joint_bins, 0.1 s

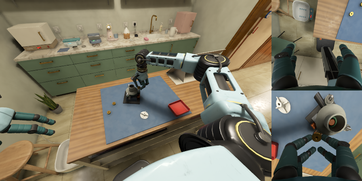R joints 96 54 -101 88 -86 83 -165, 527 -297 128, 0 0 -100, 95 32 1, 19, tips 19 -18 131, 19 18 131, -19 9 128, -19 -9 128. L joints 131 63 -104 126 -62 98 -27, 353 213 295, 0 0 -100, 0 -100 0, 112, tips 19 66 131, 19 -66 131, -19 -66 131, -19 66 131. Torso joints 743. Base. Head -28 47. Camera 125 -38 584, 60 -33 -73, -47 -88 0

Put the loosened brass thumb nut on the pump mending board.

129 128 129 128 128 129 128 10 128 128 128 128 128 128 128 128 128 128 128 128 128 128 128 128 128 128 128 255 128 128 128 128 128 128 128 128 128 128 128 128 128 128 128 128 128 128
